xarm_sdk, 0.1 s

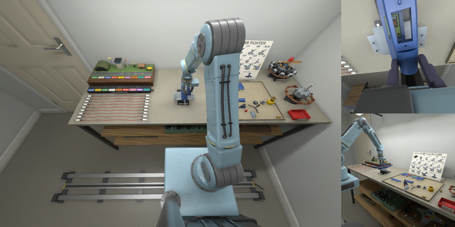R 557 81 139, 0 0 -100, 6 -100 0, 39. Base. Camera 9 184 722, 53 0 -85, -1 -100 0
arm.set_servo_cartesian([556.7, 80.5, 139.4, 180.0, -0.1, 3.5])
arm.set_gripper_position(464)
base.move(0.0, 0.0, 0.0)

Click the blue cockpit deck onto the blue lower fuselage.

arm.set_servo_cartesian([552.9, 98.5, 136.4, 180.0, -0.1, 1.0])
arm.set_gripper_position(10)
